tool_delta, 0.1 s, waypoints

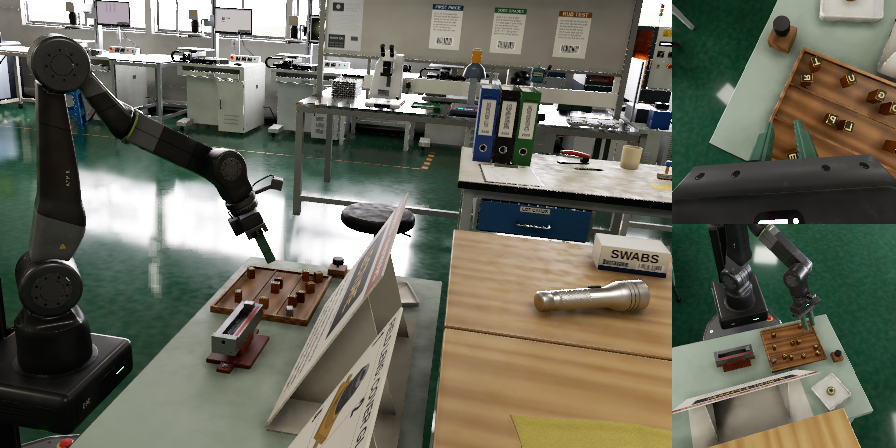R -124 518 1316, 42 90 13, 29 0 -96, 26. Camera 577, 2 32 95, 100 -6 0

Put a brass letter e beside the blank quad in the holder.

R468508484509500482500
